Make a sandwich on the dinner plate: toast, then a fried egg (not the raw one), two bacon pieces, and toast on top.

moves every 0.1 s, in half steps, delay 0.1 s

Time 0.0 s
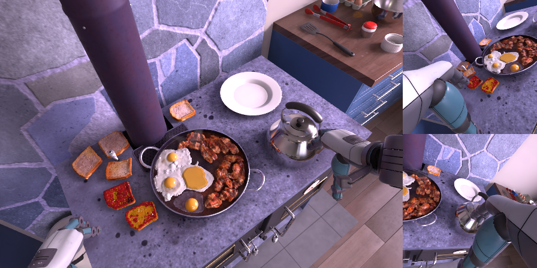C554 R570653328500600500487500599119t521486652i530630654m506630655e684632287 L429648272500600501514501401119t521514652i530370654m506370654e391667169

hold
R500494500e493516510 L500494500
R501478498e483532520 L501480498e500484500
R501464498e477534525 L501464498e500470500
R500454500e471524523 L500452500e501456498
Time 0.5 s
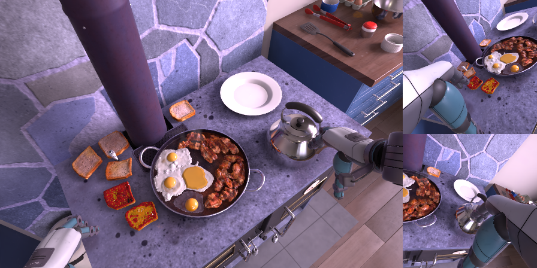C554 R570650328500600500487500599119t521486652i530630654m506630655e682635289 L429645272500600501514501401119t521514652i530370654m506370654e391665169

R500446500501500498500e466514522 L498444499e501444496
R500444500e466510519 L498444499e500442493
R497450500e468504516 L500450500e500446493
R499460502e471506513 L502460501e501456496
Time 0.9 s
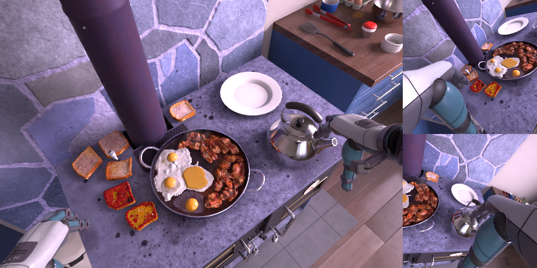C554 R570638328500600501487499599119t521486652i530630654m506630655e676639294 L429632272500600501514501401119t521514652i530370654m506370654e391653168

R500474503e473512510 L500472503e501470498
Re472528511
R499502502
R497504500498500499500
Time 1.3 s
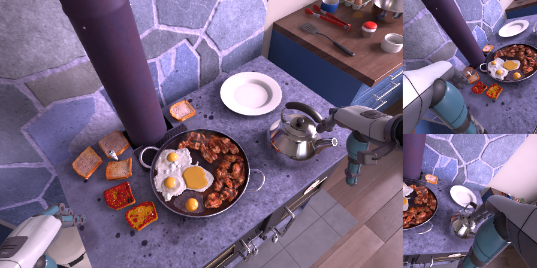C554 R570633328500600501487499599119t521486652i530630654m506630655e670642296 L429628272500600500514500401119t521514652i530370654m506370654e391646168

hold
hold
L500498500
B504497506
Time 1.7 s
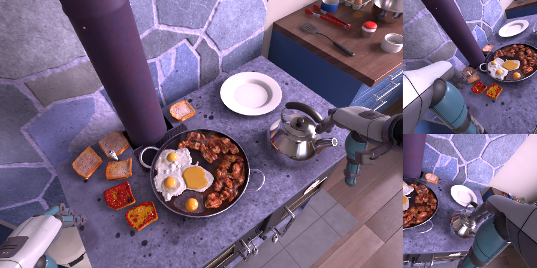C554 R570633328500600500487500599119t521486652i530630654m506630655e669643297 L429628272500600501514501401119t521514652i530370654m506370654e391646168

B514492518
B526485534
B537479547
B546475557
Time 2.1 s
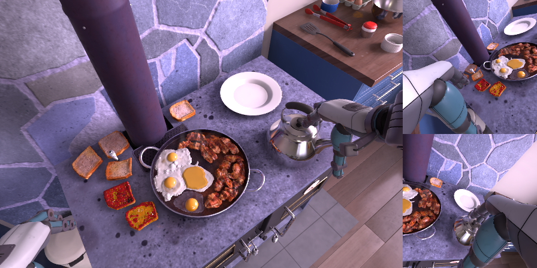C554 R561633335500600501480499598119t521486652i530630654m506630655e664643308 L424627269500600501521501402119t521514652i530370654m506370654e394646165

B552472565
B555471569
B555472570
B552473566
